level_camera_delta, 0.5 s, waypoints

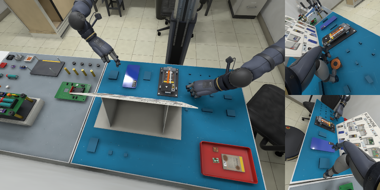R -203 536 525, 1 100 0, 84 -1 -54, 94, tips 15 -8 124, 24 101 126, 6 102 125, -10 40 66, -21 39 60. L 248 623 359, 3 99 10, 98 -1 -18, 29, tips 16 -16 107, 16 -77 107, 6 -43 74, -9 -40 66, -21 -39 60. Base. Camera 649, -5 87 49, 100 5 0

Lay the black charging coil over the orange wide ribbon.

R500500500500500500501t500499500i500500500r500500500l500500500 L497522501499500501501t500500500i500499500m500500500r500500499l500500500 B500500500
